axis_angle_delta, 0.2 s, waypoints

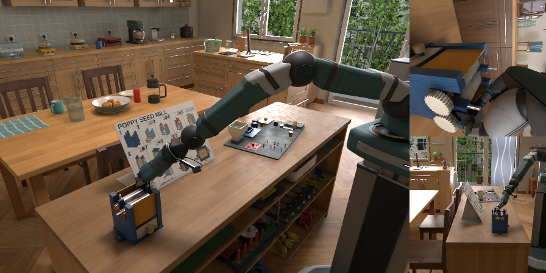R 732 -406 945, 12 -65 -75, 98 22 -4, 9, tips 13 30 124, 15 63 125, 7 45 63. Base. Camera 994 367 1474, -49 -76 -42, -84 54 1

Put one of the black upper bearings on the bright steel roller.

position: 0.0 0.0 -0.7; rotation: 0.37 0.93 -0.07 0.4; gripper: 0.0; thumb: 0.3 0.9 -0.2; index: 0.1 -1.0 -0.3; middle: 0.0 0.0 0.0
base: 0.0 0.0 0.0
